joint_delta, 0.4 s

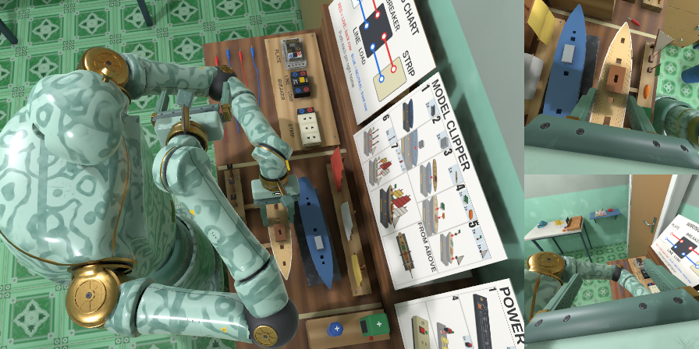R joints 104 20 -52 130 -116 71 11, 288 97 492, 11 91 -40, 99 -7 12, 110. L joints 62 15 -64 104 -145 98 -46, 423 -64 120, -1 -50 -87, -100 2 0, 55. Torso joints 310. Base. Camera 372 -375 1225, 2 37 -93, 99 -14 -3

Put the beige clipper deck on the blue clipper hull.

R500499500500500500501500 L538424501377494480506490 B500500500
